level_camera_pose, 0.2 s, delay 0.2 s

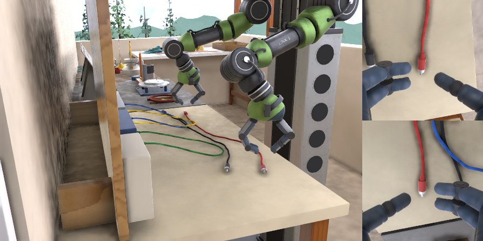R 12 346 1341, -10 99 7, -98 -8 -20, 30, tips 0 -24 130, 12 23 131, -12 23 131. L 206 346 815, -1 100 -9, 99 0 -15, 29, tips 0 24 130, 12 -23 131, -12 -22 131. Base. Camera 395, -1 30 95, 100 3 0
R503587585490599507402492480030t500500500i500500500m500500500 L551586454499600491599500485029t500500500i500500500m500500500 B500500500

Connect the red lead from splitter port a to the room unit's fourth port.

R503587585491599507402492484029t500501500 L552587453500600491599499487029
